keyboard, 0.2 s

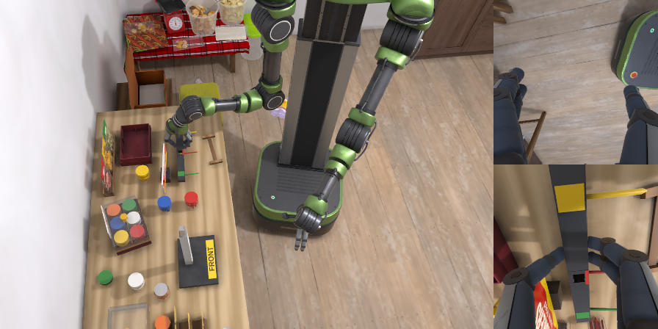R -245 1509 1116, 0 100 0, 99 0 12, 23, tips 0 -20 144, 12 20 146, -12 20 146. L 251 1574 755, 0 100 0, 13 0 99, 126, tips 0 75 145, 12 -74 147, -12 -74 147. Base. Camera 1561, 2 83 56, 100 -3 0

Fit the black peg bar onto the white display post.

R> d1 r8 x14
